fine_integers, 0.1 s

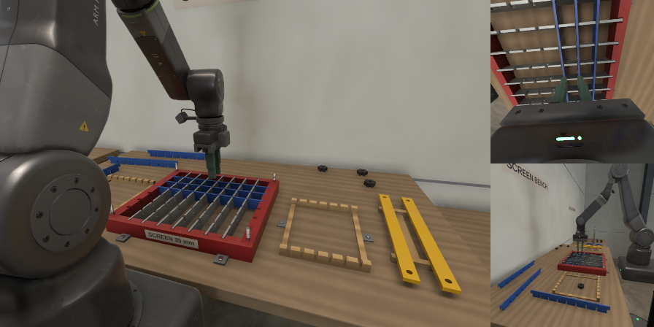R 470 -9 95, 0 0 -100, 100 2 0, 20. Base. Camera -61 -279 345, 88 30 -36, 31 -95 -2
47036,-945,9532,21974,22432,31,1980,0,0,0

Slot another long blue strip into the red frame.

50030,4858,9728,21906,22516,23,1981,0,-6,1
